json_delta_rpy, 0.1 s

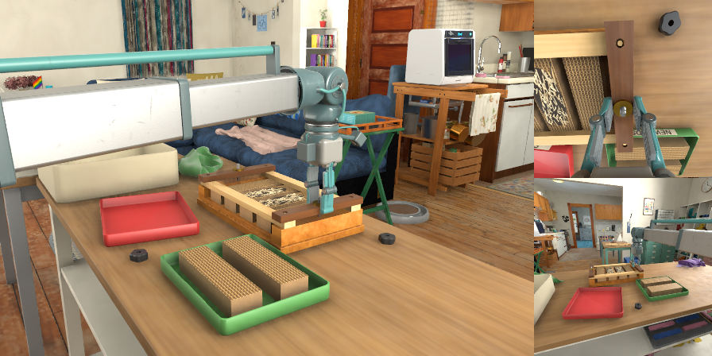R 905 170 881, 0 0 -100, 0 -100 0, 29. Camera 332 -503 1179, 53 80 -27, 83 -55 0

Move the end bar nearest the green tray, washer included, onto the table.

{"arm": {"position": {"x": 0.2, "y": -0.1, "z": 4.0}, "grip": 0.25}}
